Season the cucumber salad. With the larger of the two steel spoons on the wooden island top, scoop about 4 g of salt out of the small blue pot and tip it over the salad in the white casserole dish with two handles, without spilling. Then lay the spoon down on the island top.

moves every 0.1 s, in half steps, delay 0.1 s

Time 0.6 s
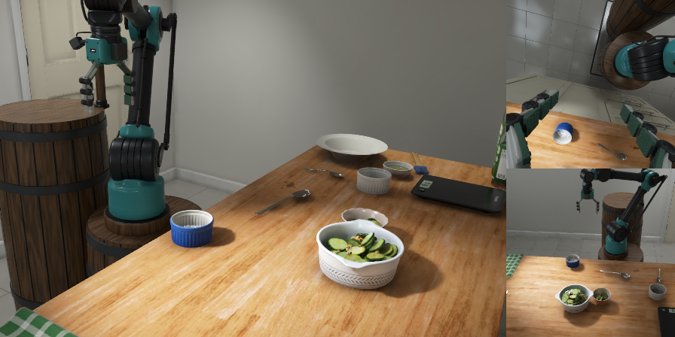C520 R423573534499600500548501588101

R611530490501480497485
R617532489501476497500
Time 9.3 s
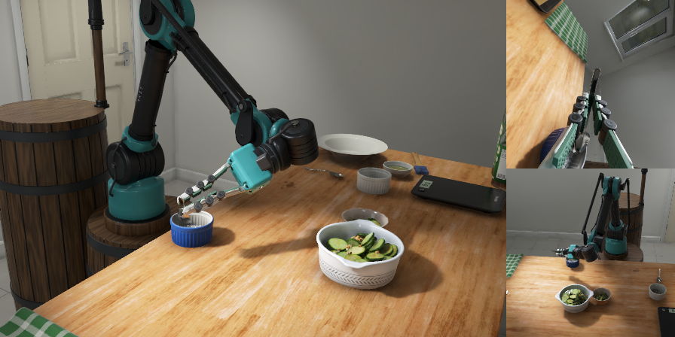C520 R472600464417536458446429546009

R498522501
R499516503
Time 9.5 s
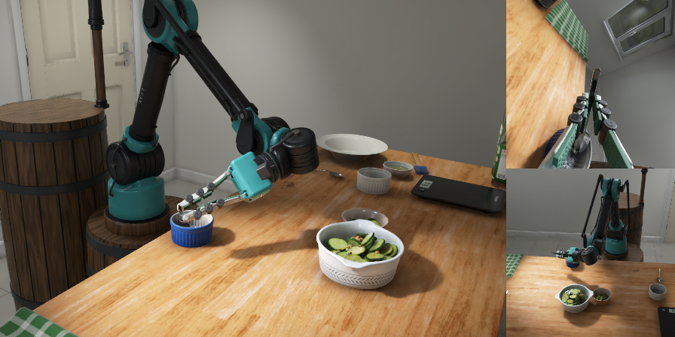C520 R472603464416536459447429547009

R501510502502500499500
R506504504503498496500
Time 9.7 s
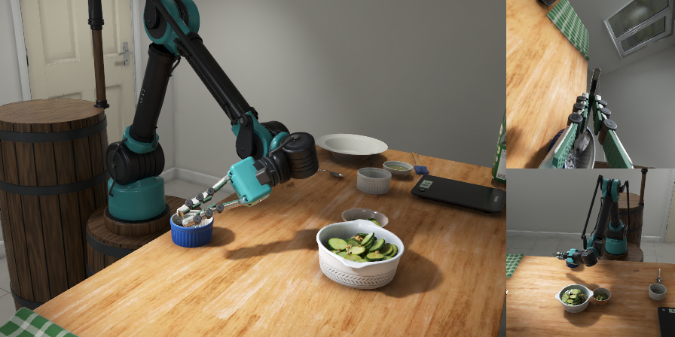C520 R472605464416536459447429546009

R512502505504496494500
R515500508505494491500
